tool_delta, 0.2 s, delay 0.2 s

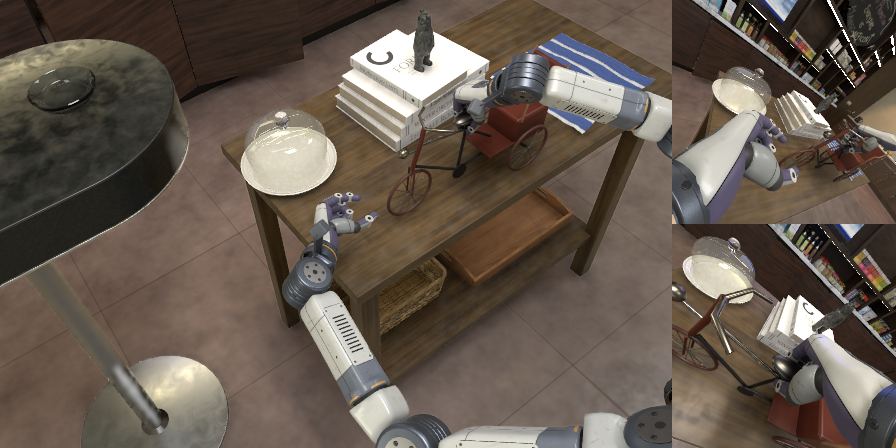R 217 895 994, -3 100 6, -58 -7 81, 0, tips 15 36 124, 22 54 126, 5 44 118, -12 48 122, -28 50 110. L -9 903 786, 80 23 55, 56 -1 -83, 26, tips 15 -18 124, 15 -75 125, 6 -44 74, -10 -40 66, -21 -39 59. Base. Camera 1064, -5 77 64, 100 7 0

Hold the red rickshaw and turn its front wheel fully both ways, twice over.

R501500502498502500500t502523491i498486495m500500501r500500500l500500500 L501500500500500501499t500500500i500500500m500500500r500500500l500500500
